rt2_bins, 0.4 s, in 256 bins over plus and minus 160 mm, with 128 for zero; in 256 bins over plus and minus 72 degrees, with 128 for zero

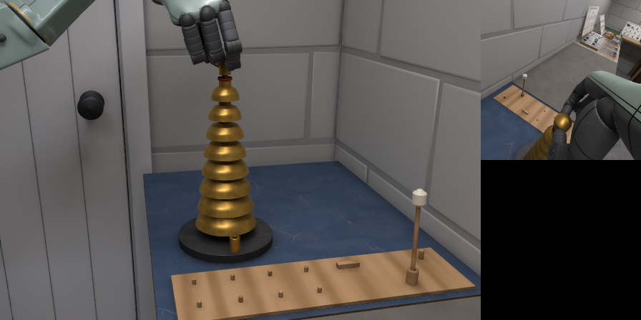R 595 -5 283, 31 3 -95, 12 -99 0, 11, tips 22 35 128, 24 76 131, 8 54 76, -13 52 67. Base. Camera 411 -748 400, 26 91 -32, 96 -27 0

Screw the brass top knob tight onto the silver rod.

0 128 128 127 128 128 136 228 127 120 131 127 137 132 128 128 128 128 128 128 128 128 128
